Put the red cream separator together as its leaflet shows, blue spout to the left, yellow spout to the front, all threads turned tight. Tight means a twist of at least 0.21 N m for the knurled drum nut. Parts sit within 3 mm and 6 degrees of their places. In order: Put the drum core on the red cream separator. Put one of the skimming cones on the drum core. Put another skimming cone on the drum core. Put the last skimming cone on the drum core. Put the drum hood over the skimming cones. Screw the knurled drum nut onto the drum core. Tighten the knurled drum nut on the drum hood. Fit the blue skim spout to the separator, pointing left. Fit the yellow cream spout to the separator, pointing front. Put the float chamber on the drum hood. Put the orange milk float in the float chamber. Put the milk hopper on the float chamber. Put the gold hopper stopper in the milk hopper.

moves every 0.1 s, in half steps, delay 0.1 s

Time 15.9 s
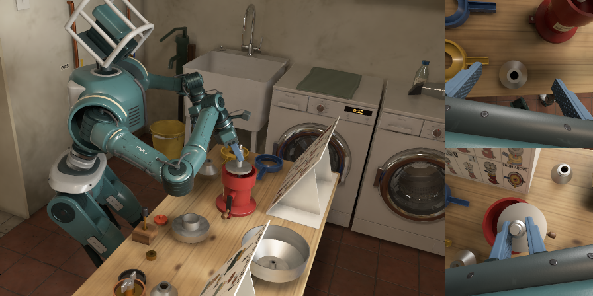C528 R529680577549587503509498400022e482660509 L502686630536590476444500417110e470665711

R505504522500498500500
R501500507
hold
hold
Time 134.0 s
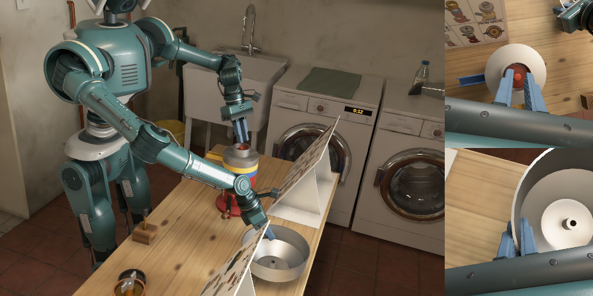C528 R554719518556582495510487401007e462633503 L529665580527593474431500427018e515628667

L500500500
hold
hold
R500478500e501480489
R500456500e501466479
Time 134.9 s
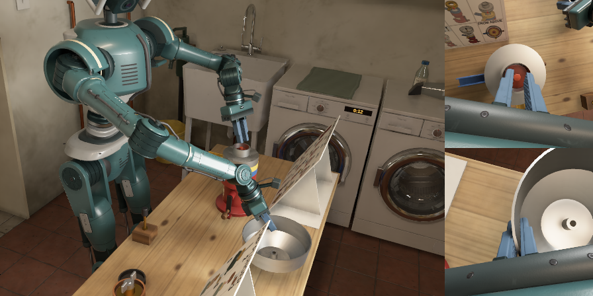C528 R554709518556583496510488401007e461626498 L530665580527593474431500428018e515628667

R500498500
hold
R498494501 L500498503500498500540
R496480511 L507488518500496500540
R494464525496500498500 L514474537500494497540
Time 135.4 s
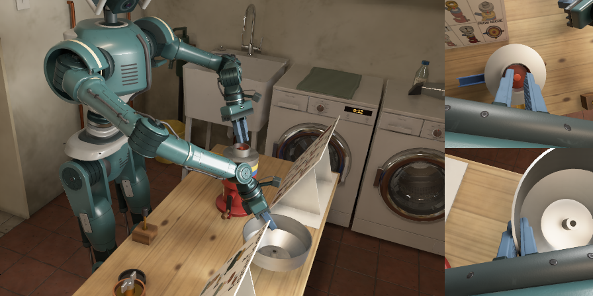C528 R553708518556583496510488401007e461626498 L530665580527593474432500427023e514627669

R490442542 L523456558499488496540
R484426554 L531444575498484497540
R482416561 L534438585498484497535
R481414563498498501500e509452495 L534438588498484497500
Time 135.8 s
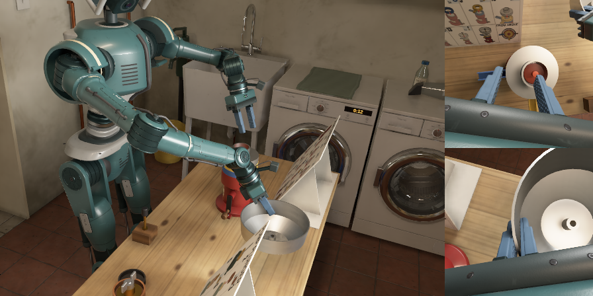C528 R551696528557582495510488401007e461619495 L535655593531592476439500421059e512621681

R481412563e511450501 L534436588499482496500e474460570
R481412563e512452506 L536436587499482496500e469458568
R481414566e514456512 L536436587498482494500
R479418570e515460516 L536438587498482497500
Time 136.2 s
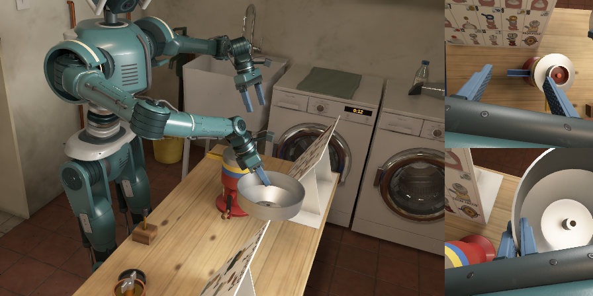C528 R547677541556583496510488401007e464609496 L543642612537590479449501414080e505613695

R479424576e520462525 L532442582498484497500
R477430580e524462530 L529448572498484497500
R475438584e525466538 L521462552500488497500
R473448591e527470547 L513476533500494497500e490496510
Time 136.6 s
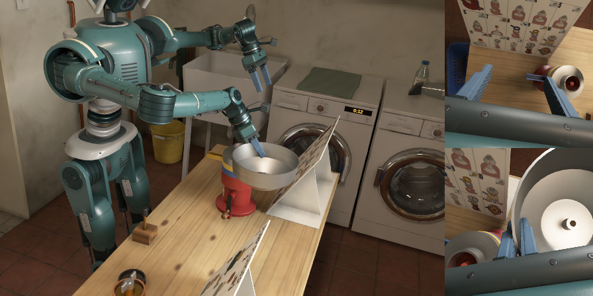C528 R543662558556583496510488401007e469602502 L549630629542589482460500408080e499607703

R472458596e529474556 L507488515e497500502
R469470599e528482564 L502500506500498500500e498504501
R470474600e528484570
R469486599e524490573 L499500498
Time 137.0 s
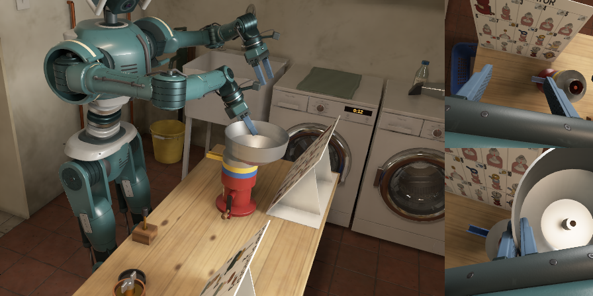C528 R537654578556583496510488401007e475598516 L551628632543589483462501408080e498608704

R471494595
R474498587
R479498567
R486498544499498498500
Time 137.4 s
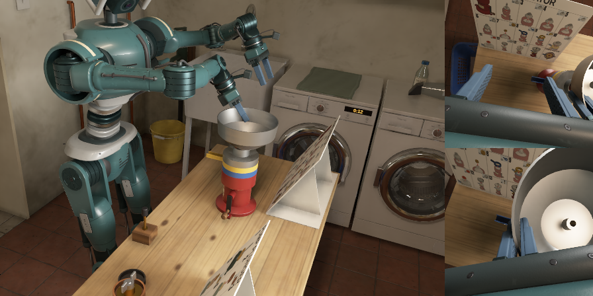C528 R531653598556583496510488401007e479598531 L550628631543589483462501408080e498608704

R493498521
hold
R499498498497500500500
hold
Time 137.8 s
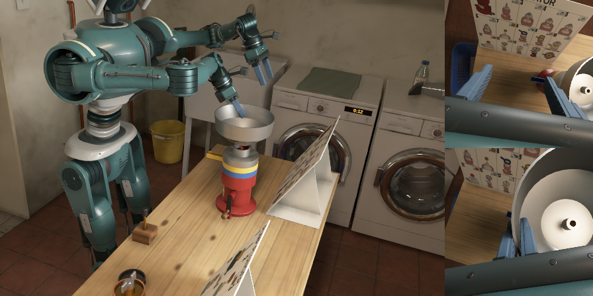C528 R530653602556583496511489401007e479598533 L550628631543589483462501408080e498608704

R499500498
R500514500496500501500
R502530499
R500536500
R499530498
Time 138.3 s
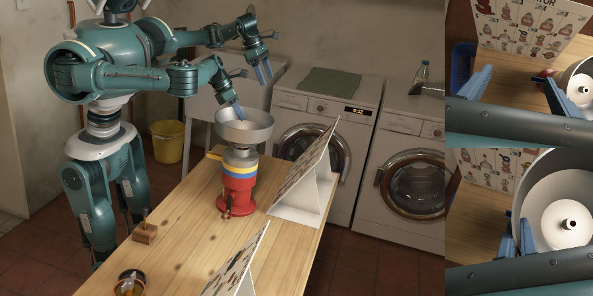C528 R530657602556583496511488401007e479601533 L550628631543589483462501408080e498608704

R499518498
hold
hold
hold
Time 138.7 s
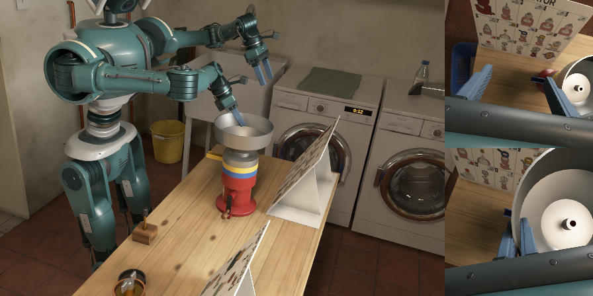C528 R530661602556583496511487401007e479602534 L550628631543589483462501408080e498608704

R500498500500500500513
hold
hold
hold
R500502500
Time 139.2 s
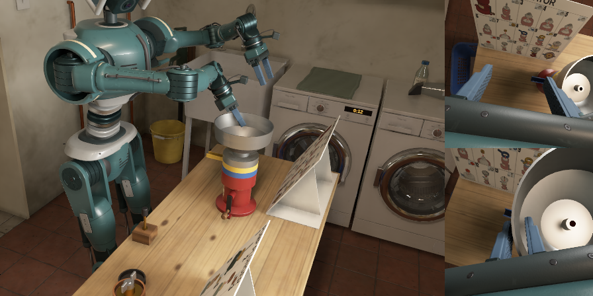C528 R530661602556583496511488401020e479602534 L550628631543589483462501408080e498608704

hold
R500492500
R500474500
R500454500
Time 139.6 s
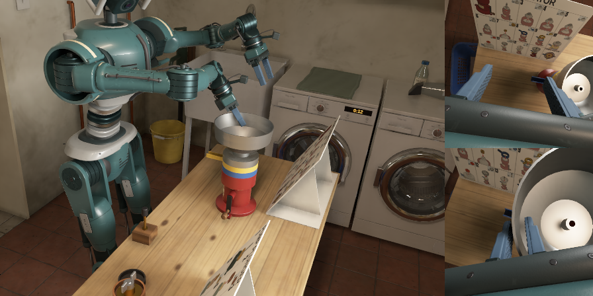C528 R530658602556583496511488401020e479601534 L550628631543589483462501408080e498608704

R500442500
R500444500
R498456501
R500472500
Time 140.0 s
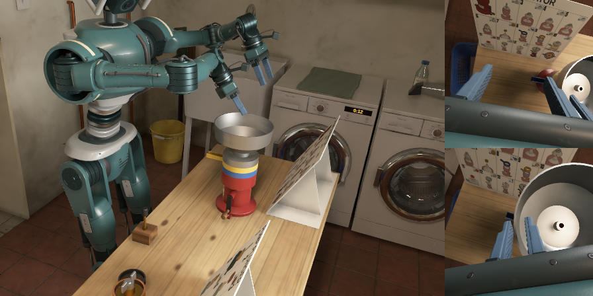C528 R530647602556583496511488401020e479595533 L550628631543589483462501408080e498608704

R500488500
hold
hold
R491492479500502500540 L500500500500500500470
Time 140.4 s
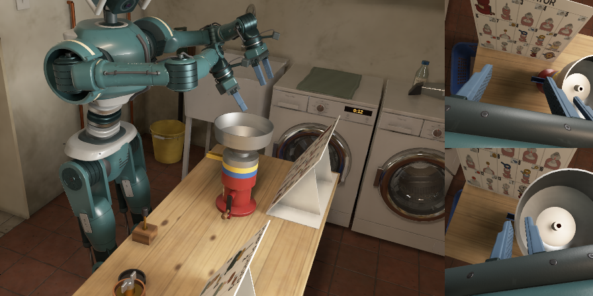C528 R530646602556583496511488401020e479594533 L550628631543589483462501408080e498608704

R482482455501502502540 L498500497500502500500
R474470429502502503540 L484500482500506500500
R467466414504504505540 L467500462500510500500
R463462405505504503536 L448498441499516498500
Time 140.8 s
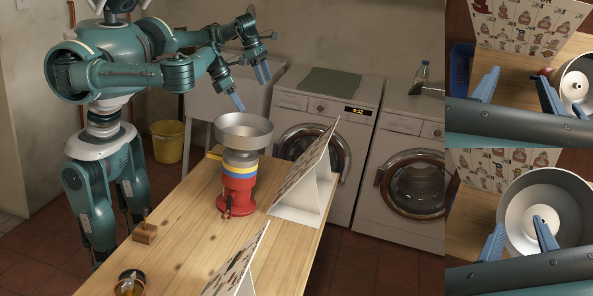C528 R525640589554584496509490401053e475591519 L547628628542589481458500409050e499608703

R460464401504504505500e456478402 L435498424496520498500
R459466400504504505500 L426500416496524498500
R459470400504504505500 L422500414497524500500
R459476397504506505500 L422500414497524500500
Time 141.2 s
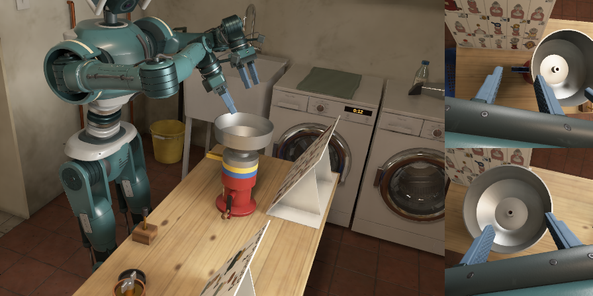C528 R516633568552585498506494400080e464588498 L532627611540587472444499417050e506609694

R459480394504506505500 L422502411497524500500
R458484396504504505500 L422506411496526498500e540500425
R458488396504504505500 L422510411496526498500
R459492397504504505500 L423518416496526498500
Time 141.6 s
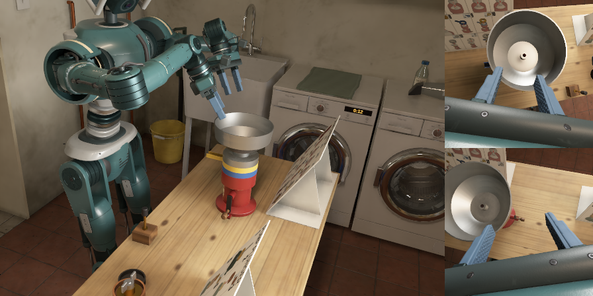C528 R507629546550587499503497400080e447590480 L515629592535586463430498429050e515610678

R459496397504504505500 L424528417496526498500
R462498400504504505500e399514450 L425538419496528498500
R465500411502504503500e406512462 L428546422497526500500
R474500432502504503500e427506476 L430556425497526500500
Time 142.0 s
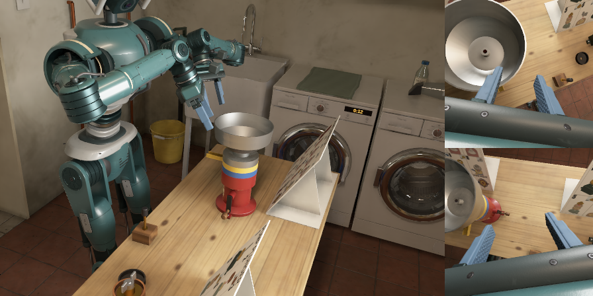C528 R499628525548588500500500400080e425593469 L500636574528585455417498444050e519615660

R482500455e454508488 L434564427496526498500
R493500478e478504495 L439570433496526498500
R497500492 L440574438496526498500
L441576439496524498500
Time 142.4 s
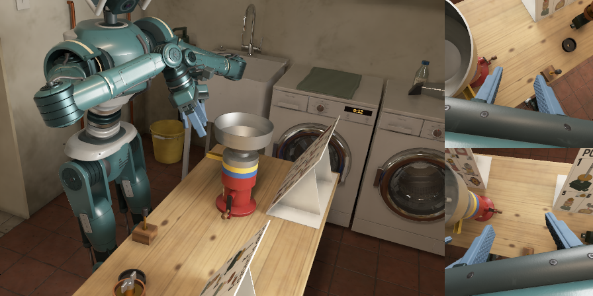C528 R496628519547588501499501400080e419594467 L486651559520583448408498460050e518625646

L443578438496524498500
L443580438496526498500
L443580438496526498500
L444580440496524498500
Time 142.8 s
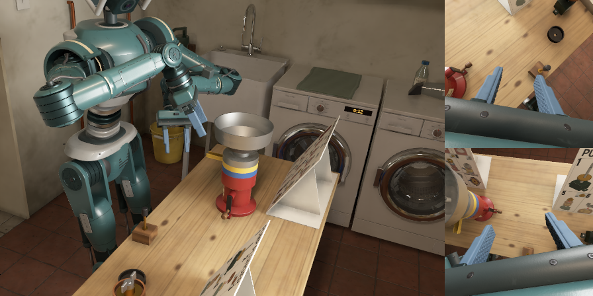C528 R496628519547588500499501400080e419594467 L473668546512582444402499478050e513635635

L444580440496524498500e471536457
L443578441497524500500e468532456
L446576441497524500500e465530456
L451570447496522498500e466528461
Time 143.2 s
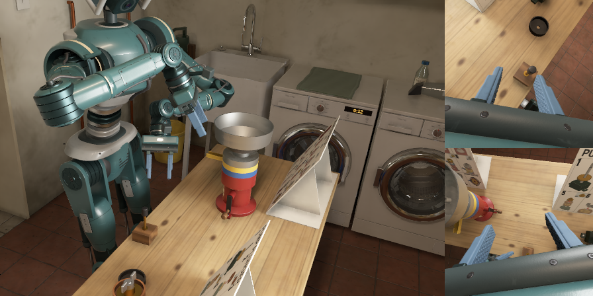C528 R496628519547588500499501400080e419594467 L461684533502580441400499496050e506642625

L460560456496518498500e471524467
L474540470497512500500
L486524483498506501500
L495510494500504500500
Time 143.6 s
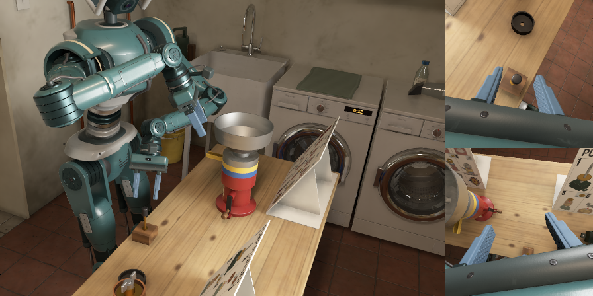C528 R496628519547588500499501400080e419594467 L454694526497579439400500505050e501646619

L499504498500502500500
hold
hold
hold
L502516499500500500482
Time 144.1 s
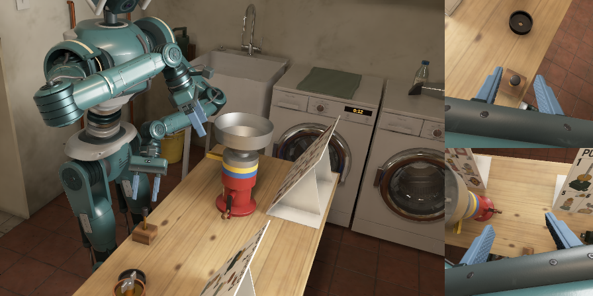C528 R496628519547588500499501400080e419594467 L454694526496579439400500506050e501646619

L502534499
L502544499
L502546499
L500540500
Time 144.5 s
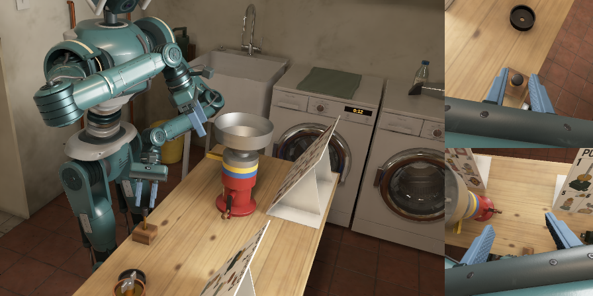C528 R496628519547588500499501400080e419594467 L454702526496579439400500506032e498649620

L500530500
L498516501
hold
hold
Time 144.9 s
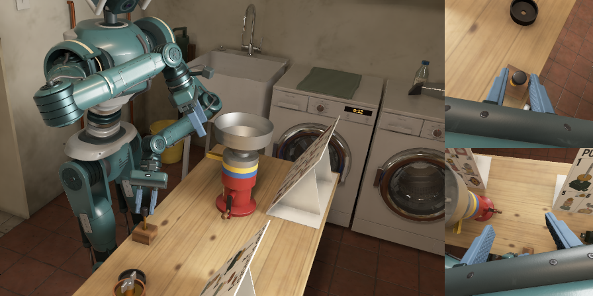C528 R496628519547588500499501400080e419594467 L454707526496579439400500506032e497651621

L502500499
L502500499500500500481
hold
hold
hold
